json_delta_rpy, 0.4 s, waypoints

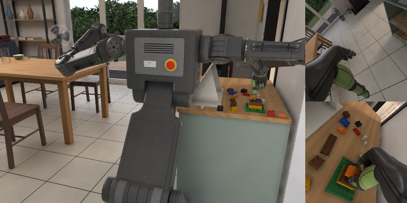R 397 -390 884, -1 -1 -100, 100 -5 -1, 14, tips 15 27 124, 15 67 125, 6 45 62, -10 43 56, -22 42 51. L 387 444 1028, 0 0 -100, -100 0 0, 96, tips 15 12 123, 21 -106 124, 4 -106 125, -13 -107 122, -28 -104 102. Base. Camera -982 -286 1265, 90 31 -31, 32 -95 0

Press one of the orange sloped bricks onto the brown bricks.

{"right": {"position": {"x": 0.1, "y": 1.1, "z": -1.9}, "rotation": {"roll": 0.0, "pitch": 0.0, "yaw": -1.0}, "grip": 0.00, "thumb": {"thumb_x": 2.0, "thumb_y": 23.0, "thumb_z": -7.0}, "index": {"index_x": 4.2, "index_y": -22.8, "index_z": -7.7}, "middle": {"middle_x": 0.0, "middle_y": -0.4, "middle_z": 0.3}, "ring": {"ring_x": -0.4, "ring_y": -0.4, "ring_z": -0.6}, "little": {"little_x": 0.4, "little_y": 0.0, "little_z": 0.0}}, "left": {"position": {"x": 0.1, "y": 0.0, "z": -0.2}, "rotation": {"roll": -0.1, "pitch": -0.1, "yaw": 0.0}}, "base": {"forward": -0.1, "left": -0.1, "turn_left": 0.0}}
